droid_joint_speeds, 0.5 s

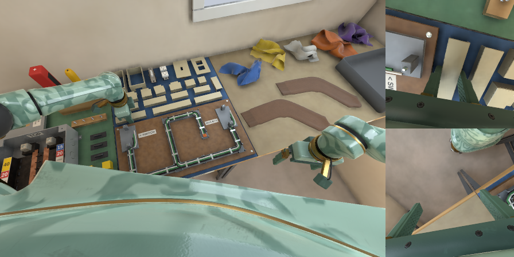R joints 58 71 -94 129 -146 83 -140, 277 -299 114, -1 0 -100, 0 100 0, 110. L joints 46 49 -75 82 84 -77 -8, 425 332 14, 1 0 -100, 91 42 1, 30. Torso joints 468. Base. Camera 92 9 645, 45 6 -89, 14 -99 0

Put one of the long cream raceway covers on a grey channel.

[0.00, 0.00, 0.00, 0.00, 0.00, 0.00, 0.00, 0.00, 0.11, 0.21, 0.00, 0.49, 0.13, -0.28, 0.35, 0.82, 0.000, 0.000, 0.000, 0.000]
